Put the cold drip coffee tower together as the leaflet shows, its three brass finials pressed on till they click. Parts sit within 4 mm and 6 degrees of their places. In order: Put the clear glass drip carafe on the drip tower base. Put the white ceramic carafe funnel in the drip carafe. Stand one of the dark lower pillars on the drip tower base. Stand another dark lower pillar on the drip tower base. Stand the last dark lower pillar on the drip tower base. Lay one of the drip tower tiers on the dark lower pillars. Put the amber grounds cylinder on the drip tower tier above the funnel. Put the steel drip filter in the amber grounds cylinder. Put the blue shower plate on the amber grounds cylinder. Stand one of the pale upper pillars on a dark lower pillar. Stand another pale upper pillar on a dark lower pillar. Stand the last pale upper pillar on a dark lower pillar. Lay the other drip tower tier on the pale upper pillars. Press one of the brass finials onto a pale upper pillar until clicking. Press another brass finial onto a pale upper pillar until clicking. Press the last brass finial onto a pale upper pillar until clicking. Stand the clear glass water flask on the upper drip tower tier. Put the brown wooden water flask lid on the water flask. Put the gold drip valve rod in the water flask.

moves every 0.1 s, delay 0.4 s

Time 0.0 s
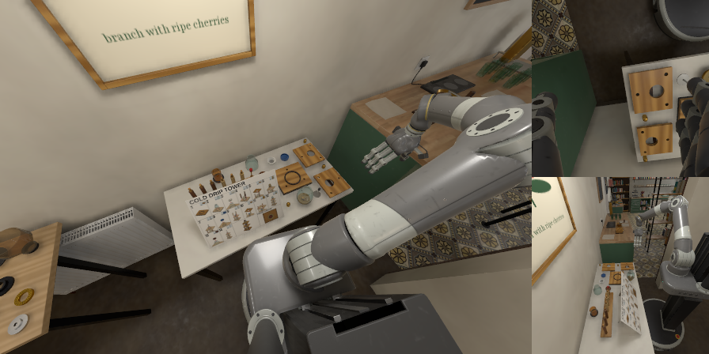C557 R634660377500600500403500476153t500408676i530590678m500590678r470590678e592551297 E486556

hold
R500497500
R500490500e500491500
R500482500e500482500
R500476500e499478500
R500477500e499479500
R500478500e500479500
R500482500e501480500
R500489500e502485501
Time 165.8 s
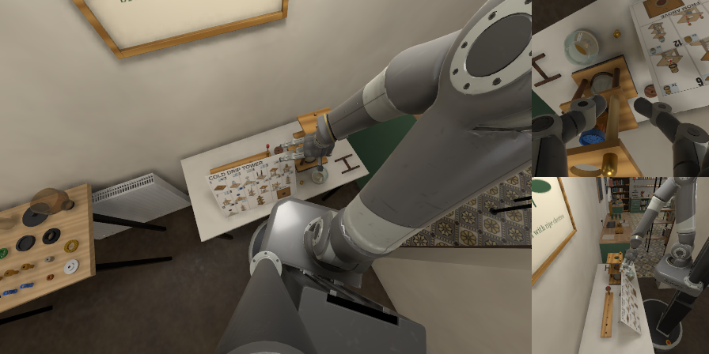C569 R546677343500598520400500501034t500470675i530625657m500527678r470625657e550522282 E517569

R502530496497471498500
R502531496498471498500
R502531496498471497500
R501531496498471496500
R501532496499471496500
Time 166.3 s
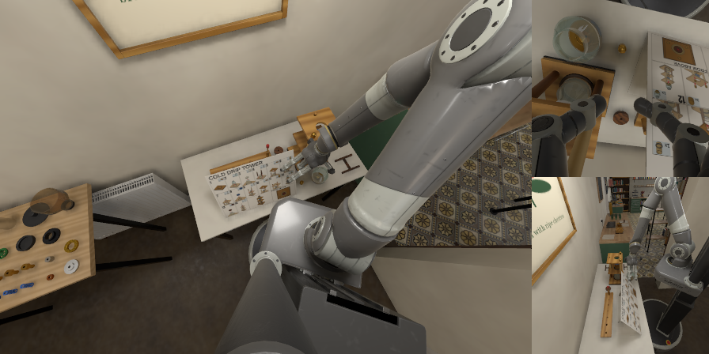C569 R547695341493599511416500446034t500470675i530625657m500527678r470625657e563533301 E517569

R502534495499471496500
R502535495499471496500
R501534496499473496500
R501532496500477496500e443532526
R501525498501485497500e452529518
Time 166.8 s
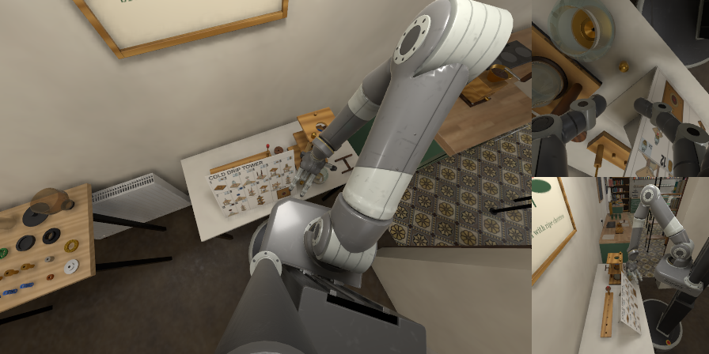C569 R548713338494600503458500409034t500470675i530625657m500527678r470625657e560546319 E517569

R501518499501493498500e466522511
R501509499e482512505
Re492504501
R501500500500500500500
R500500500
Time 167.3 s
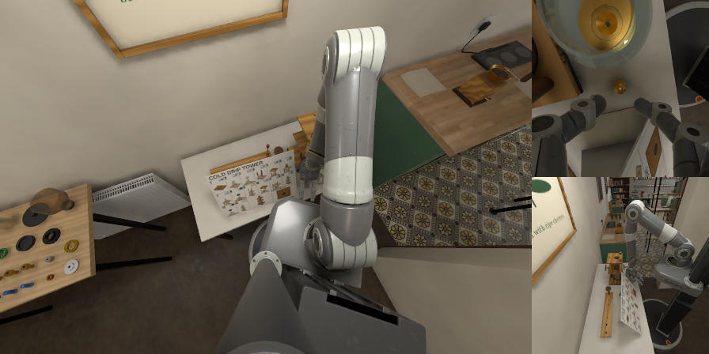C569 R549731336499600500504500400034t500470675i530625657m500527678r470625657e537563335 E517569

hold
R500501500
R500506500
R500511501
R499514501
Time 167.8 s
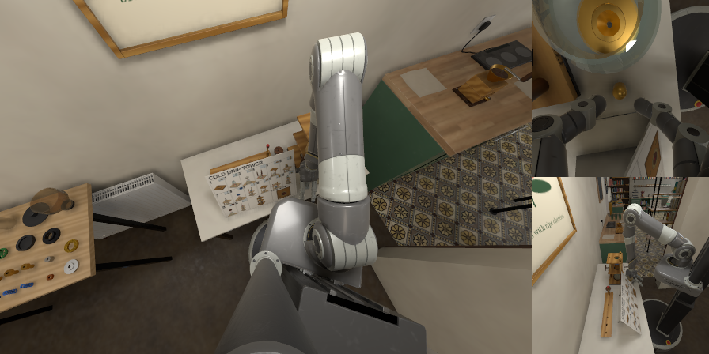C569 R549733336500600500506500400034t500470675i530625657m500527678r470625657e533566336 E517569

R499514500
R500513500
R501511500
R501506500
hold
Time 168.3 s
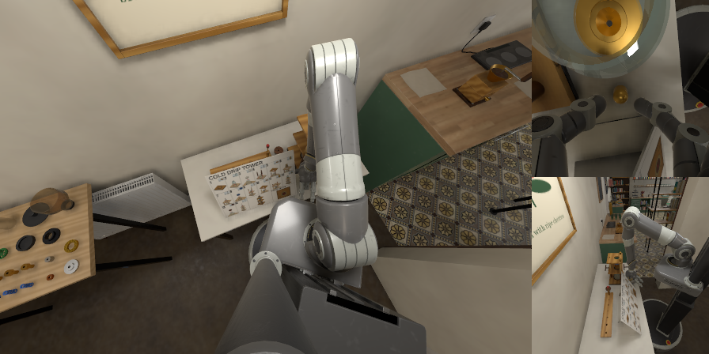C569 R548737336500600500506500400034t500470675i530625657m500527678r470625657e531571338 E517569

hold
Rt500503500m500496500
Rt500511500m500489500
Rm500489500
Rt500511500m500490500
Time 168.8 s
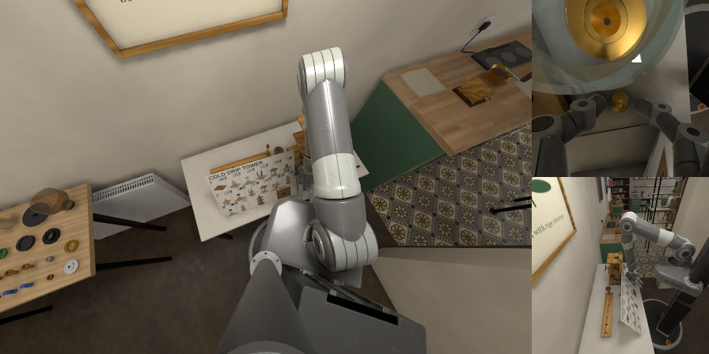C569 R549742336500600500506500400034t500470675i530625657m500527678r470625657e528576341 E517569

Rt500504498i500498502m500491496r500498502
Rt500513494i500494505m500476489r500493506
Rt500522489i500493506m500464480r500493506
Rt500523489i500492506m500464480r500492506
R500498500t500524489i500492506m500463480r500492506
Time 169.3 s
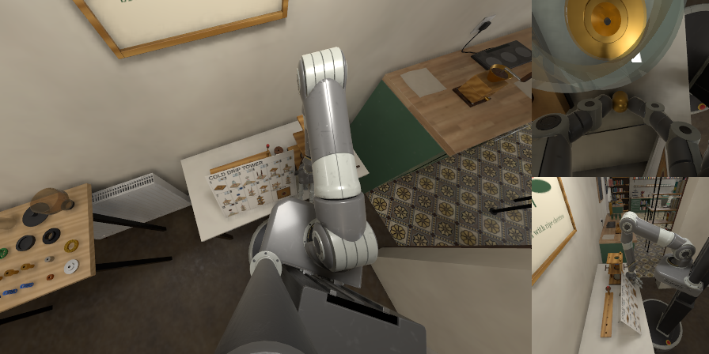C569 R549742336500600500506500400018t500478676i530625657m500519679r470625657e528576341 E517569

R500492500500501500500i500492506r500492506
R500483500500502500500i500492505r500492505
R500469500500504500500i500492505r500492505
R500459500500507500500i500492505r500492505
R500458500500508500500i500492505r500492505
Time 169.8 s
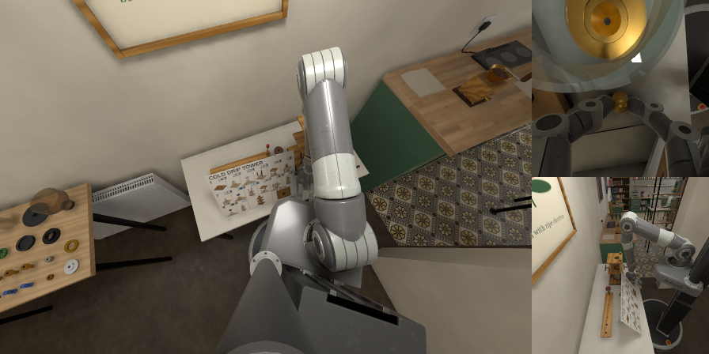C569 R549742336500600500506500400015t500480675i530615665m500518677r470615665e528576340 E517569

R501461501499507500500i500492504r500492504
R501463502499507500500
R502459503500508500500e548466463
R500455502500509501500i500496501r500497501e539467457
R499452503499511501500
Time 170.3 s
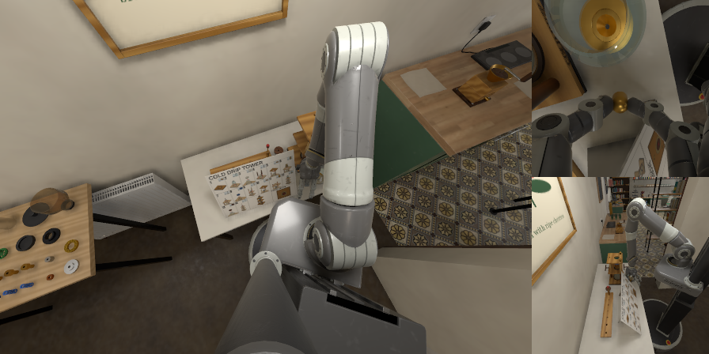C569 R548725336500600501496501400015t500480675i530603673m500518677r470603673e539557331 E517569

R501448506499512501500
R502445508500513501500
R501443509500513501500
R500443512499513501500
R501444518499514501500
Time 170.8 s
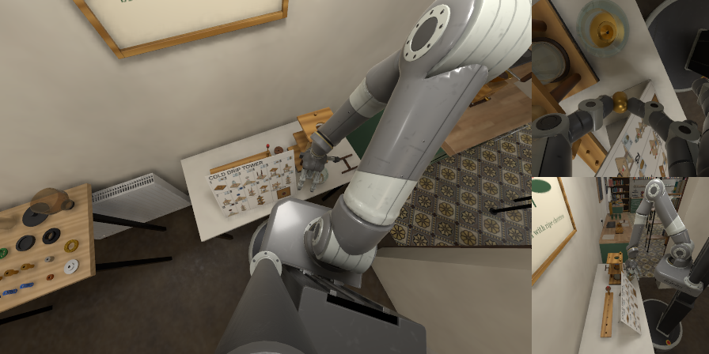C569 R549701338501600501479501402015t500480675i530595676m500518677r470595676e562538309 E517569

R502446524499514501500
R502450532499514501500
R503460541500514501500
R505477551500513501500
R507493557499512500500
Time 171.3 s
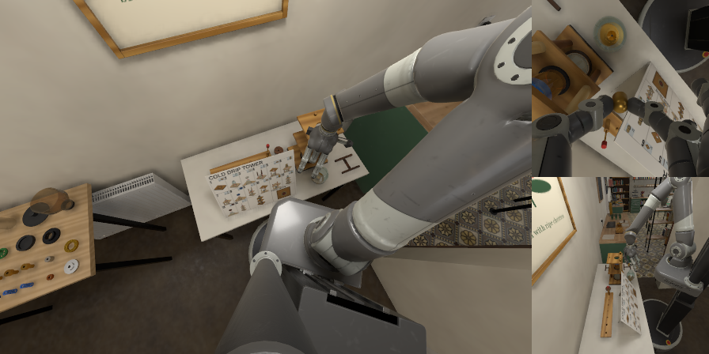C569 R550669344501600501455501411015t500480675i530594676m500518677r470595676e561524282 E517569

R507504560500512500500
R505510558501512500500
R505511552501510500500
R505511544501507500500
R503511531501504500500
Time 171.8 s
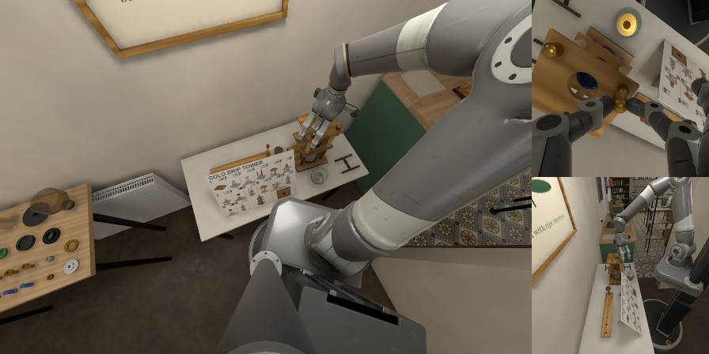C569 R552652367500600500434500425015t500480675i530594676m500518677r470595676e563526287 E517569

R502509518501502500500
hold
hold
hold
R499500500
